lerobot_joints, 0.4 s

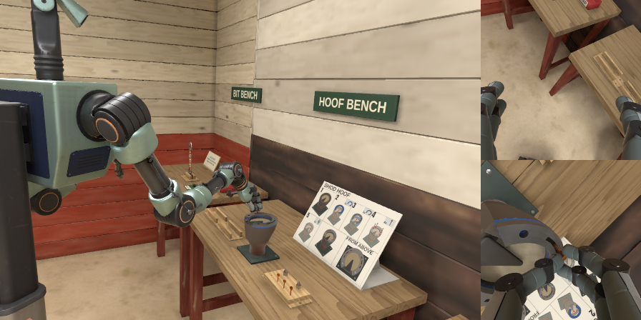R joints 26 2 78 -12 -66 -15, 696 -310 186, 61 -23 -76, 78 34 52, 0, tips 0 -5 145, 12 10 147, -12 1 144. L joints 5 0 126 0 -89 111, 545 236 279, 67 -1 -75, 27 -93 25, 126, tips 0 75 145, 12 -74 147, -12 -74 147. Torso joints 840. Base. Camera -456 -837 675, 86 46 -22, 48 -87 4
{"right_j1.pos": 26.2, "right_j2.pos": 2.5, "right_j3.pos": 78.2, "right_j4.pos": -12.0, "right_j5.pos": -66.2, "right_j6.pos": -15.1, "right_grip.pos": 0, "right_thumb_x.pos": 0.0, "right_thumb_y.pos": -5.1, "right_thumb_z.pos": 144.8, "right_index_x.pos": 11.5, "right_index_y.pos": 9.7, "right_index_z.pos": 146.9, "right_middle_x.pos": -11.5, "right_middle_y.pos": 1.0, "right_middle_z.pos": 144.0, "left_j1.pos": 5.0, "left_j2.pos": -0.4, "left_j3.pos": 125.6, "left_j4.pos": 0.0, "left_j5.pos": -88.8, "left_j6.pos": 111.4, "left_grip.pos": 100, "left_thumb_x.pos": 0.0, "left_thumb_y.pos": 74.9, "left_thumb_z.pos": 145.4, "left_index_x.pos": 11.5, "left_index_y.pos": -74.1, "left_index_z.pos": 146.6, "left_middle_x.pos": -11.5, "left_middle_y.pos": -73.9, "left_middle_z.pos": 146.7, "t1.pos": 839.9, "forward.pos": 0.0, "left.pos": 0.0, "turn_left.pos": 0.0}

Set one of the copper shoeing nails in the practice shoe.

{"right_j1.pos": 26.1, "right_j2.pos": 2.2, "right_j3.pos": 79.3, "right_j4.pos": -13.0, "right_j5.pos": -66.9, "right_j6.pos": -18.0, "right_grip.pos": 2, "right_thumb_x.pos": 0.0, "right_thumb_y.pos": -10.0, "right_thumb_z.pos": 145.1, "right_index_x.pos": 11.5, "right_index_y.pos": 14.5, "right_index_z.pos": 147.3, "right_middle_x.pos": -11.5, "right_middle_y.pos": 5.6, "right_middle_z.pos": 144.3, "left_j1.pos": 4.9, "left_j2.pos": -0.3, "left_j3.pos": 125.7, "left_j4.pos": 0.1, "left_j5.pos": -88.8, "left_j6.pos": 111.4, "left_grip.pos": 100, "left_thumb_x.pos": 0.0, "left_thumb_y.pos": 74.5, "left_thumb_z.pos": 145.9, "left_index_x.pos": 11.5, "left_index_y.pos": -73.3, "left_index_z.pos": 146.4, "left_middle_x.pos": -11.5, "left_middle_y.pos": -73.2, "left_middle_z.pos": 146.9, "t1.pos": 839.8, "forward.pos": 0.1, "left.pos": 0.0, "turn_left.pos": 0.0}
